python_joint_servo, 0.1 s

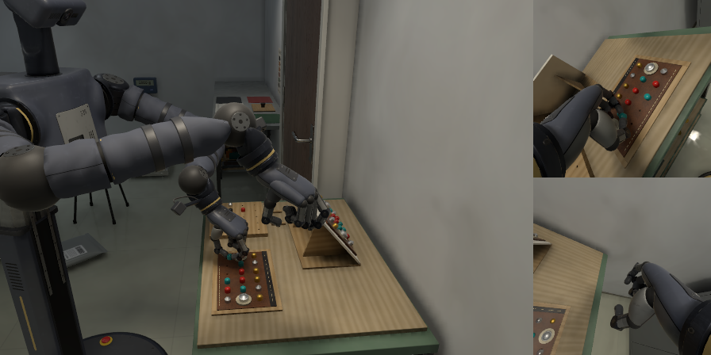R joints 92 37 -83 75 -114 70 -140, 701 -221 254, 0 0 -100, 100 0 0, 28, tips 16 17 107, 16 77 108, 6 43 74, -10 40 66, -21 39 59. L joints 65 16 -88 99 30 -79 78, 520 -38 41, -1 0 -100, -99 16 1, 3, tips 18 -34 106, 18 -58 108, 6 -45 62, -10 -42 56, -22 -42 51. Torso joints 737. Base. Camera 782 -857 625, -19 90 -39, 98 21 1
right.servo_j([1.611, 0.650, -1.440, 1.317, -1.984, 1.226, -2.438])
right.gripper.move(0.028)
right.move_thumb(0.016, 0.017, 0.107)
right.move_index(0.016, 0.077, 0.108)
right.move_middle(0.006, 0.043, 0.074)
right.move_ring(-0.010, 0.040, 0.066)
right.move_little(-0.021, 0.039, 0.059)
left.servo_j([1.139, 0.284, -1.539, 1.730, 0.525, -1.387, 1.354])
left.gripper.move(0.003)
left.move_thumb(0.018, -0.034, 0.106)
left.move_index(0.018, -0.058, 0.108)
left.move_middle(0.006, -0.045, 0.062)
left.move_ring(-0.010, -0.042, 0.056)
left.move_little(-0.022, -0.042, 0.051)
torso.move(0.737)
base.move(0.000, 0.000, 0.000)

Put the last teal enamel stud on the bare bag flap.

right.servo_j([1.611, 0.649, -1.440, 1.317, -1.984, 1.227, -2.438])
right.move_thumb(0.016, 0.017, 0.106)
right.move_little(-0.021, 0.039, 0.058)
left.servo_j([1.131, 0.220, -1.537, 1.674, 0.511, -1.391, 1.358])
left.gripper.move(0.000)
left.move_thumb(0.019, -0.042, 0.102)
left.move_index(0.020, -0.048, 0.102)
left.move_ring(-0.011, -0.042, 0.056)
left.move_little(-0.021, -0.042, 0.051)
